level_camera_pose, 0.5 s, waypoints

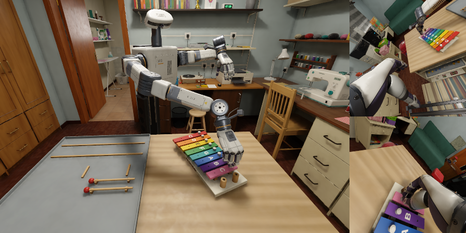R 226 454 485, 0 100 0, 35 0 -94, 0, tips 15 39 124, 24 54 125, 6 52 125, -10 40 66, -22 39 60. L 300 224 1013, 0 100 0, -26 0 96, 96, tips 15 12 123, 21 -106 124, 4 -106 125, -13 -107 122, -28 -104 102. Base. Camera 533, 0 45 89, 100 1 0
R556614371500600500535500406000t500500500i500500500m500500500r500500500l500500500 L575556503500600500474500596096t500500500i500500500m500500500r500500500l500500500 B500500500

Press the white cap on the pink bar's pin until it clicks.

R556620371t502518493i498490497m499491496r500500497l501501498 L574556504501600500474500596096
